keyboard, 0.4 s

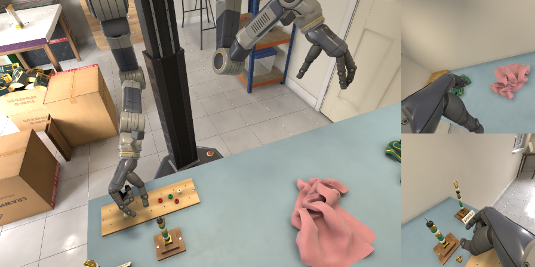R -213 574 322, 47 73 -51, -74 0 -68, 12, tips 15 28 124, 15 67 126, 6 43 74, -10 41 66, -22 39 59. L 308 363 571, 1 100 -9, -78 6 62, 96, tips 15 12 123, 21 -106 124, 4 -106 125, -13 -107 122, -28 -104 102. Base. Camera 1485, -5 69 72, 100 8 0

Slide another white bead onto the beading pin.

R> a51 f46 w36 e5
